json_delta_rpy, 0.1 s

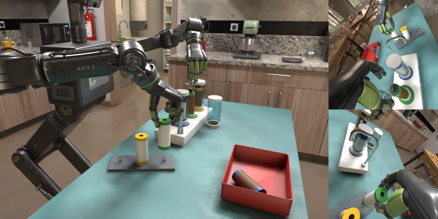R 493 -297 146, -1 0 -100, 67 74 -1, 30, tips 15 24 124, 24 70 126, 6 69 125, -11 43 56, -22 42 51. L 504 30 201, -1 0 -100, -37 93 0, 58, tips 15 -10 125, 24 -84 126, 6 -83 125, -10 -40 66, -21 -40 59. Base. Camera 684 -932 432, -27 90 -35, 96 29 1

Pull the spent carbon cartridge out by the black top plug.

{"right": {"grip": 0.16}, "left": {"position": {"x": 0.2, "y": -1.1, "z": -3.3}, "grip": 0.53, "thumb": {"thumb_x": 0.1, "thumb_y": -2.6, "thumb_z": 0.0}, "index": {"index_x": 0.0, "index_y": 2.1, "index_z": 0.0}, "middle": {"middle_x": 0.0, "middle_y": 2.6, "middle_z": 0.0}}}
